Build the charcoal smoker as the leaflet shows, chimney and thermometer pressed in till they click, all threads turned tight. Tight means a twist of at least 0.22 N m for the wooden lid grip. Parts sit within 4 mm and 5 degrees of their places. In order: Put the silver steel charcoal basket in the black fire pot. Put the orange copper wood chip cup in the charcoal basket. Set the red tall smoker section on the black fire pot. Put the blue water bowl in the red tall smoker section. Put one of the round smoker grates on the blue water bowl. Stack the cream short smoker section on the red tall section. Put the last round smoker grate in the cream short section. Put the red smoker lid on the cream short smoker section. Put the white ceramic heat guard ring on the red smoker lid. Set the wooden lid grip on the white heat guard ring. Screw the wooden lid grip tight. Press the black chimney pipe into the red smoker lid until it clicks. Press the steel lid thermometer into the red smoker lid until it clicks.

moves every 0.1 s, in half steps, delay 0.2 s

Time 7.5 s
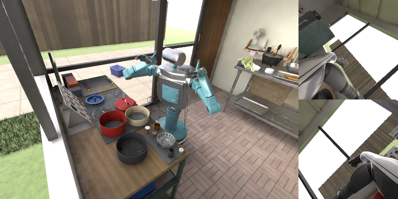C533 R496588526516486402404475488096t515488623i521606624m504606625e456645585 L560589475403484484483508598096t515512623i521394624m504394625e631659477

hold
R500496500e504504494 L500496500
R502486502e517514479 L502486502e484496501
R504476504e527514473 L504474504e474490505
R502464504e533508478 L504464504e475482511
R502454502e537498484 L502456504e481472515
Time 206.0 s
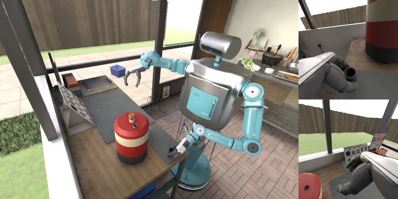C533 R478607458485584447404501528054t515513625i521581625m504581625e498594543 L546695401451584524544500590034t515478625i521429625m504429626e650660389

Lt502482495i499510497m500505497
Lt503468489i499519494m500510496
L498492500t504463485i499524491m500513495
L498472500e493492488
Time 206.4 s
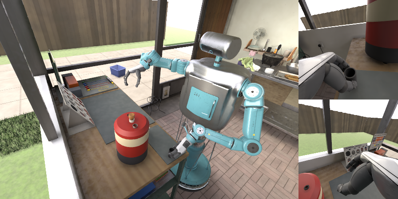C533 R478607458485584447404501528054t515513625i521581625m504581625e498594543 L546695401451584524544500590030t515476624i521431625m504431625e650660389

L494448498t504464485i499525491m501515495
L486428497
L476416497m501514495
L468406494t503467487i499523492m501513495e445480481
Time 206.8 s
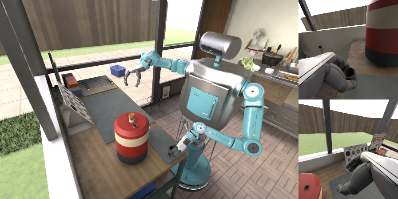C533 R478607458485584447404501528054t515513625i521581625m504581625e498594543 L545687400451584524544500590027t515474624i521431625m503432625e648659387

L464400492t502469489i500521493m501512496e435472479
L462398492t502472490i500520494m501511496e429468482
L460400492t502473491i500518495m501510497e427466486
L456402492t502475492i499517495e423460488
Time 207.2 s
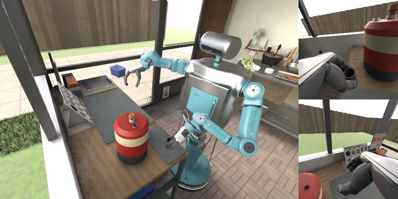C533 R478607458485584447404501528054t515513625i521581625m504581625e498594543 L538667399451584524544500590028t515474624i521432625m504432625e637655383

L454402490t502476493i499516495m501510497e422454492
L450404489t502478493m501509497e425442486
L448406491t502477493e431418472
L444408489t502474491i498517495m500510496e438396463
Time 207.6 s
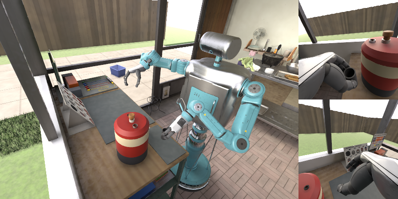C533 R478607458485584447404501528054t515513625i521581625m504581625e498594543 L529647397451584524544500590028t515475624i522432625m504432625e621647381

L439412487t503471490i498519494m500511496e446386465
L433418484t503470489i499520494e449392479
L429424484t503469489i499521493m501512496e450414503
L423438484e449434521
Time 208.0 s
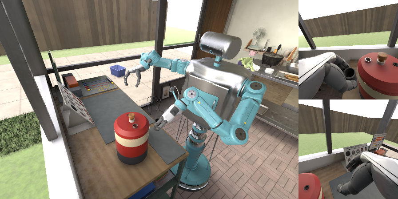C533 R478607458485584447404501528054t515513625i521581625m504581625e498594543 L516628395451584524544500590028t515475624i521432625m504432625e608627375

L423456486t503470489i499520493
L429478484t503471490i500519494m500511496
L439500487
L452520490t502472490i499518494m500510496
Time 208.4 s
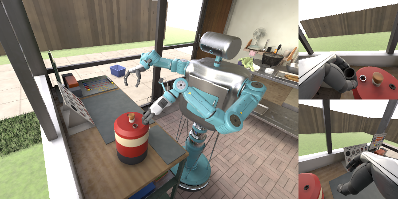C533 R478607458485584447404501528054t515513625i521581625m504581625e498594543 L501616392452584524544499590028t515475624i521432625m504432625e597611378

L468528492t502473491i498517494
L486520495
Li499517495
hold
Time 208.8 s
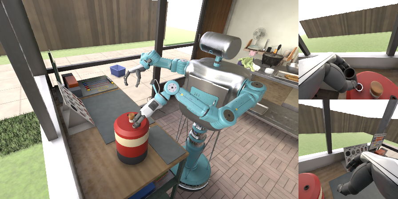C533 R478607458485584447404501528054t515513625i521581625m504581625e498594543 L492619390452584524544500590028t515475624i521432625m504432625e592608383

hold
L489504517498500496500e489482509
L478506531498500492500e479466521
L480510529498500494500e479472521
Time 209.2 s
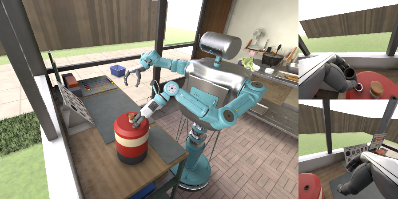C533 R478607458485584447404501528054t515513625i521581625m504581625e498594543 L492620390451584524544500590028t515475624i521432625m504432625e592609384

L489514515498500496500e491486512
L496518504e498496502
L500520500e502500496
L500520500e506502492
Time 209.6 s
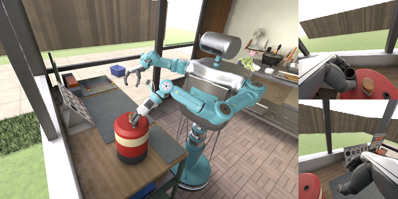C533 R477607458485584447404501528054t515513625i521581625m504581625e498594543 L488622395455586522544499590028t515475624i521432625m504432625e588604387

L500516500e504498494
hold
L500504500
hold
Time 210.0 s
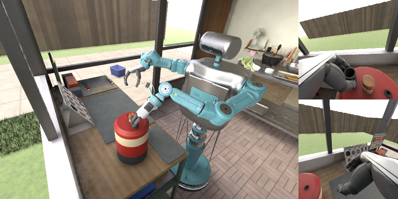C533 R478607458485584447404501528054t515513625i521581625m504581625e498594543 L488626395455587522544499590028t514475624i521432625m504432625e589604386

hold
L500504502
L500510502e502496496
L500514502e502494494
L500518500i499518494e502496494
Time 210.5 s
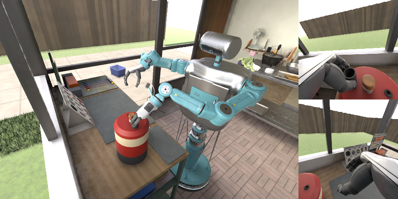C533 R478607458485584447404501528054t515513625i521581625m504581625e499594543 L488627395455586522544500590028t514475624i521432625m504432625e589604386

L498524500t503472491i499519494e502500496
L498526500t503471490m501511497e502500498
L500524502t502469489i498520493m501511497
L500518502
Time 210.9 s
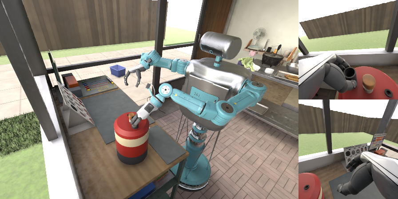C533 R478607458485583447404501528054t515513625i521581625m504581625e498594543 L488627395454586522544500590028t515475624i522432625m504432625e590602385

hold
hold
L498522502
L500524502t501468488i499521493e500500498
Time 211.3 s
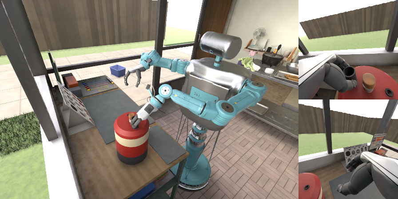C533 R478607458485584447404501528054t515513625i521581625m504581625e498594543 L488628395454586522544500590028t516475624i521432625m504432625e590602384

L500524502
hold
hold
L498514500
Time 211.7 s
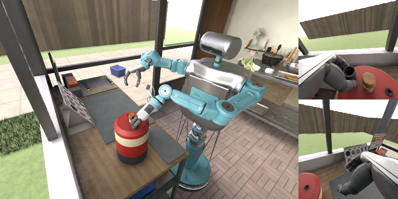C533 R478607458485584447404501528054t515513625i521581625m504581625e498594543 L488629395454586522544501590027t516475624i521432625m504432625e590601384

L498506502e502490500
L500498502e502482498
L500494500t500469489i499520493e498482500
L500494500e500488500
Lt500471490i499519494m501511497
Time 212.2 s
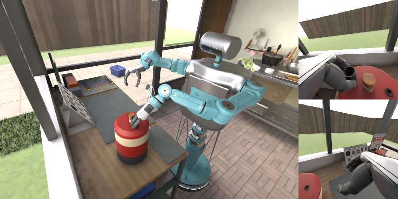C533 R478607458485584447404501528054t515513625i521581625m504581625e498594543 L488629395455586522544500590028t516475624i521432625m504432625e590599384

Lt501473491i499518494m501510497
Lt501474492i500517495
Lt501475492i500516495m501510497
R508510498504494500500t500498500i500502500m500502500 L500498502500498500500t500487497i500508498m500505499
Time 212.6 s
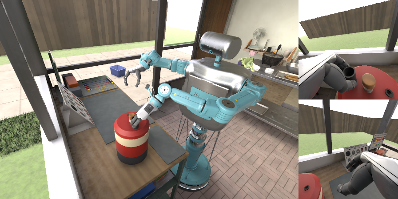C533 R478607458485584447404501528054t515513625i521581625m504581625e498594543 L488628395455587522543499590028t515475624i521432625m504432625e590597384

R520528495508486498500 L500502502500494500500t500499500i499500500m499500500
R528550493514478497500 L502504502500492502500t500501500i499499500m500499500e498492502
R530568492518472497500 L502504502500492500500t500501500i499498500m500499500
R531578490518470497500 L506492498500492500500t500502500i499498500m501498500
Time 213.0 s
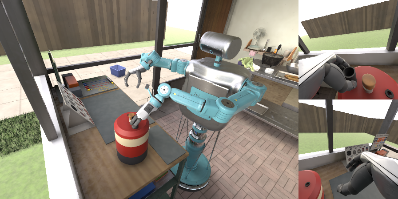C533 R479610457488585449403501524056t515511625i521583625m504583625e499594544 L488628395455587521541499591030t514476624i521432625m504431625e589597385

R533582490518470497500 L516470493t500503500i500498500m500498500
R532582492520470499500 L529450485t501508500i500492500m500492500
R533582490520470501500 L537446478t501509500i500489500m500491500
R533582490518470503500 L546458468502496500500i500493500
